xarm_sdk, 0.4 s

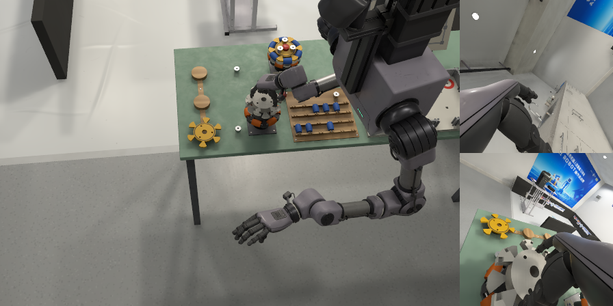R 195 -353 969, 0 -1 -100, 63 -77 0, 59, tips 14 -4 124, 25 96 126, 5 45 63, -12 43 56, -28 41 51. L 484 216 1095, 72 25 -65, -69 13 -71, 96, tips 15 12 123, 26 -105 124, 5 -106 125, -16 -106 122, -40 -102 103. Base. Camera 753 720 2556, -19 -48 -86, -94 34 1
right.set_servo_cartesian([195.3, -353.0, 969.4, 179.8, 0.4, 39.2])
right.set_gripper_position(523)
right.move_thumb(13.8, -3.8, 124.5)
right.move_index(25.0, 95.8, 125.9)
right.move_middle(5.0, 44.8, 62.8)
right.move_ring(-11.8, 42.8, 55.7)
right.move_little(-27.9, 40.7, 50.8)
left.set_servo_cartesian([484.1, 216.4, 1095.5, -132.3, 15.3, -84.2])
left.set_gripper_position(850)
left.move_thumb(15.0, 12.0, 123.1)
left.move_index(25.9, -105.4, 124.4)
left.move_middle(5.0, -106.2, 125.3)
left.move_ring(-16.1, -106.3, 121.7)
left.move_little(-39.7, -102.0, 103.2)
base.move(0.0, 0.0, 0.0)

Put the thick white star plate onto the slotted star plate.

right.set_servo_cartesian([195.8, -353.4, 960.4, 179.7, 0.4, 39.2])
right.set_gripper_position(391)
right.move_thumb(17.2, 23.9, 125.5)
right.move_index(22.7, 68.1, 125.7)
right.move_ring(-11.7, 42.9, 55.8)
right.move_little(-27.5, 40.3, 51.2)
left.set_servo_cartesian([484.2, 216.3, 1095.5, -132.3, 15.3, -84.2])
